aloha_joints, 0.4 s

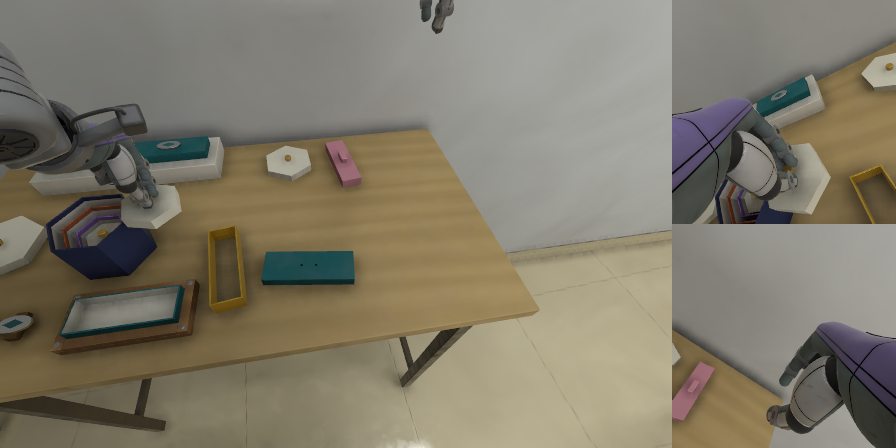R joints 133 46 -81 86 -105 82 -140, 618 -222 1153, 1 0 -100, 100 0 1, 15, tips 15 26 124, 15 67 125, 6 44 74, -10 40 66. L joints 117 61 -87 126 55 -86 81, 497 209 990, 0 -1 -100, -97 -24 0, 4, tips 15 -37 124, 23 -55 125, 6 -56 125, -10 -43 56. Torso joints 410. Base. Camera 168 -12 1285, 62 -10 -78, -16 -99 0
[2.046, 1.057, -1.512, 2.207, 0.962, -1.496, 1.409, 0.04, 0.015, -0.037, 0.124, 0.023, -0.055, 0.125, 0.006, -0.056, 0.125, -0.010, -0.043, 0.056, 2.328, 0.807, -1.413, 1.508, -1.827, 1.435, -2.447, 0.15, 0.015, 0.026, 0.124, 0.015, 0.067, 0.125, 0.006, 0.044, 0.074, -0.010, 0.040, 0.066, 0.410, 0.000, 0.000, 0.000]

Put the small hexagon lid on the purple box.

[2.045, 1.213, -1.518, 2.104, 0.956, -1.467, 1.370, 0.00, 0.016, -0.050, 0.119, 0.022, -0.048, 0.123, 0.006, -0.049, 0.122, -0.010, -0.043, 0.056, 2.333, 0.806, -1.411, 1.506, -1.826, 1.439, -2.448, 0.15, 0.015, 0.026, 0.124, 0.015, 0.067, 0.125, 0.006, 0.043, 0.074, -0.010, 0.040, 0.066, 0.409, 0.000, 0.000, 0.000]
